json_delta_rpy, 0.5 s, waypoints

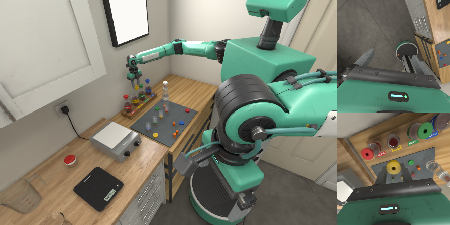R 594 -602 257, -1 1 -100, -84 -54 0, 39. L 541 450 589, 0 0 -100, 0 -100 0, 110. Base. Camera 689 583 932, -23 -74 -64, -95 30 -1

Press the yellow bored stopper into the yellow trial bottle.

{"right": {"position": {"x": 21.0, "y": -52.9, "z": -19.5}, "rotation": {"roll": -0.5, "pitch": -0.2, "yaw": 0.0}, "grip": 0.27}, "left": {"position": {"x": 0.2, "y": -0.3, "z": 0.0}}}
